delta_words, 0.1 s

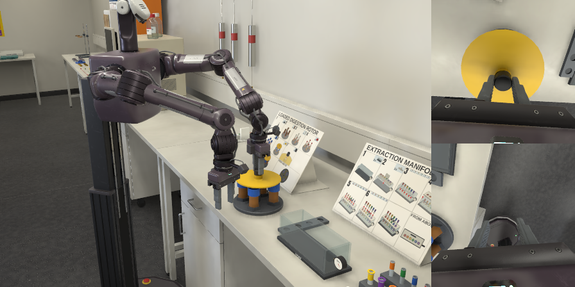R 14 638 1278, 0 100 0, -66 0 -75, 53. L 157 654 1593, 0 100 0, 39 0 -92, 33. Base. Camera 810, -1 32 95, 100 2 0

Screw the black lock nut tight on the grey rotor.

R down 1 L left 1 down 1 cw 28 close 33 B500500500
